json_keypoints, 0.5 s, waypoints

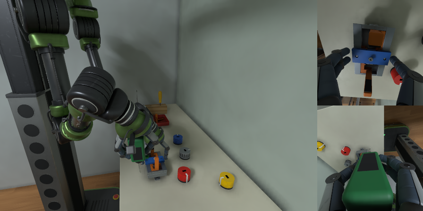R 352 -418 252, 4 36 -93, -100 0 -4, 35, tips 0 -27 145, 12 26 146, -12 26 146. L 419 -215 62, -2 -1 -100, 99 10 -2, 93, tips 0 56 146, 12 -54 146, -12 -54 147. Base. Camera 365 -823 538, 12 93 -34, 99 -12 0
{"right": {"points": [347.3, -460.9, 363.7, 379.9, -417.9, 253.0, 324.5, -417.6, 250.6], "thumb": [0.0, -26.7, 144.9], "index": [11.5, 25.9, 145.9], "middle": [-11.5, 25.8, 145.9]}, "left": {"points": [420.4, -213.8, 182.1, 474.8, -209.3, 61.2, 362.4, -220.9, 63.0], "thumb": [0.0, 56.0, 145.7], "index": [11.5, -54.1, 146.5], "middle": [-11.5, -54.1, 146.5]}, "base": [0.0, 0.0, 0.000]}

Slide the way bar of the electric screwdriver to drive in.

{"right": {"points": [498.7, -357.8, 353.8, 509.7, -319.1, 238.9, 470.8, -331.5, 238.3], "thumb": [0.0, 2.2, 133.0], "index": [11.5, 1.8, 136.9], "middle": [-11.5, 2.3, 138.3]}, "left": {"points": [455.4, -184.8, 305.3, 526.2, -220.0, 198.7, 417.4, -251.4, 197.0], "thumb": [0.0, 55.8, 145.8], "index": [11.5, -54.3, 146.4], "middle": [-11.5, -54.5, 146.5]}, "base": [0.0, -0.1, 0.000]}
